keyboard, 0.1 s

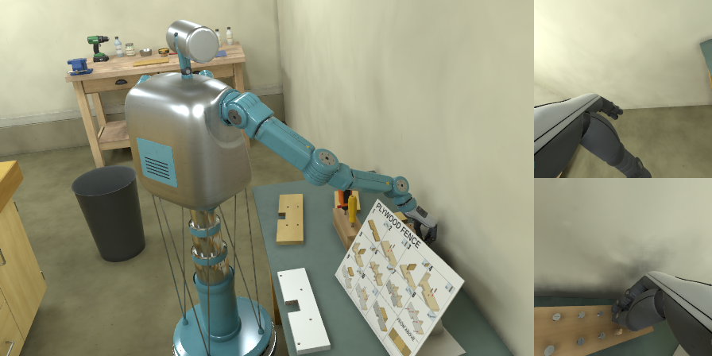R 461 997 1320, 0 100 0, 85 0 -53, 0, tips 15 40 124, 25 51 126, 6 50 125. L -229 762 2034, 0 100 0, -61 0 -79, 96, tips 15 12 123, 21 -106 124, 4 -106 125. Base. Camera 1055, -4 47 88, 100 8 0

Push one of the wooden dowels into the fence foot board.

-
